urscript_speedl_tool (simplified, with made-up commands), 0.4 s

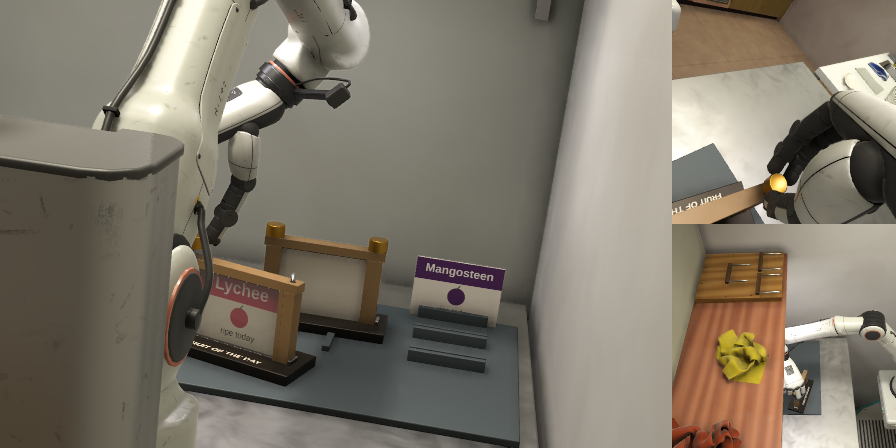R -125 402 1337, -6 100 1, -95 -5 -31, 17, tips 22 48 176, 34 87 178, 9 85 177, -15 61 79, -31 59 72. Base. Camera 563, 3 27 96, 99 -12 0

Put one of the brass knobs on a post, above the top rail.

speedl(in_tool([0.000, 0.000, 0.023, 0.00, 0.00, 0.00]), a=5)
rq_move(251)
set_thumb([0.000, 0.000, 0.000])
set_index([0.000, 0.000, 0.000])
set_middle([0.000, 0.000, 0.000])
set_ring([0.000, 0.000, 0.000])
set_little([0.000, 0.000, 0.000])
set_base([0.000, 0.000, 0.000])
